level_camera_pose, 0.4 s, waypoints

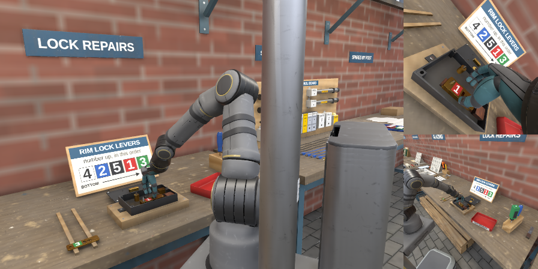R -194 399 925, 0 100 0, -60 0 80, 37, tips 12 15 104, 20 64 105, 5 65 105. Base. Camera 1352, -1 20 98, 100 3 0
R452600481500600500440500580037t500500500i500500500m500500500 B500500500

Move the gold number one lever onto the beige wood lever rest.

R451604481500600500440500580037
